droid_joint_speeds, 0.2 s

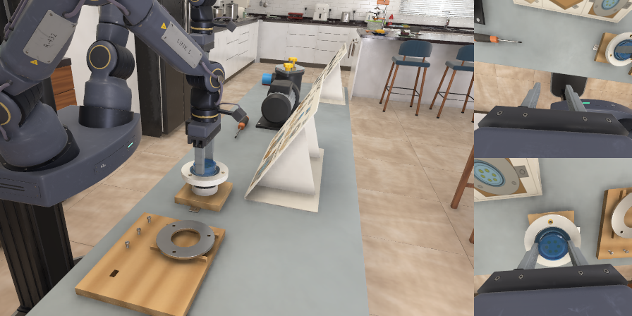R joints -12 47 19 102 -43 51 63, 429 -24 97, 0 0 -100, -6 -100 0, 57. L joints -2 0 5 116 -22 68 16, 339 237 262, 0 0 -100, 0 -100 0, 50. Torso joints 534. Base. Camera 649 -769 486, -16 89 -43, 98 20 5

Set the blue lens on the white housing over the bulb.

[0.00, 0.01, 0.00, -0.01, 0.00, 0.01, -0.01, 0.34, 0.00, 0.00, 0.00, 0.00, 0.00, 0.00, 0.00, 0.55, 0.000, 0.000, 0.000, 0.00]
